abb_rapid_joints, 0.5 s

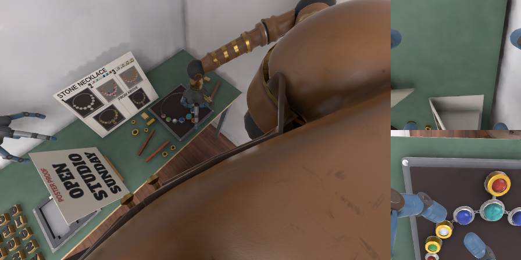R joints 70 89 -124 130 66 -65 12, 454 -331 67, -1 0 -100, 60 80 -1, 40, tips 0 -30 163, 143 0 160, 0 30 163, -141 0 162. L joints 60 72 -84 83 82 -88 -111, 737 417 168, 2 -20 -98, 68 72 -13, 190, tips 0 105 179, 105 0 179, 0 -105 179, -105 0 179. Torso joints 450. Base. Camera 83 -36 810, 31 -25 -92, -61 -79 0
T_ROB_R: MoveAbsJ [70.1,89.3,-123.8,130.0,66.5,-65.4,12.1], vmax, fine, tool0;
T_ROB_R: g_MoveTo 39.8;
T_ROB_R: Set_thumb [0.0,-29.7,163.1];
T_ROB_R: Set_index [143.3,-0.1,160.0];
T_ROB_R: Set_middle [0.2,29.6,163.1];
T_ROB_R: Set_ring [-141.3,0.0,161.7];
T_ROB_L: MoveAbsJ [60.2,72.3,-84.2,83.5,82.0,-87.8,-111.1], vmax, fine, tool0;
T_ROB_L: g_MoveTo 190.3;
T_ROB_L: Set_thumb [0.0,105.0,179.0];
T_ROB_L: Set_index [104.9,0.0,178.8];
T_ROB_L: Set_middle [0.0,-104.9,178.8];
T_ROB_L: Set_ring [-104.9,0.0,178.8];
Set_torso [449.5];
Set_base [0.0,0.0,0.0];

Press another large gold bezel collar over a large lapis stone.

T_ROB_R: MoveAbsJ [72.8,90.1,-118.6,123.6,73.2,-66.7,21.5], vmax, fine, tool0;
T_ROB_R: g_MoveTo 39.9;
T_ROB_R: Set_index [146.7,-0.1,156.7];
T_ROB_R: Set_middle [0.2,29.8,163.1];
T_ROB_R: Set_ring [-145.9,0.0,157.3];
T_ROB_L: MoveAbsJ [60.2,72.2,-84.2,83.4,82.0,-87.7,-111.1], vmax, fine, tool0;
T_ROB_L: g_MoveTo 190.1;
T_ROB_L: Set_thumb [0.0,105.1,179.0];
T_ROB_L: Set_index [104.8,0.0,179.3];
T_ROB_L: Set_middle [0.0,-104.8,179.3];
T_ROB_L: Set_ring [-104.8,0.0,179.3];
Set_torso [450.5];
Set_base [0.0,0.2,0.0];
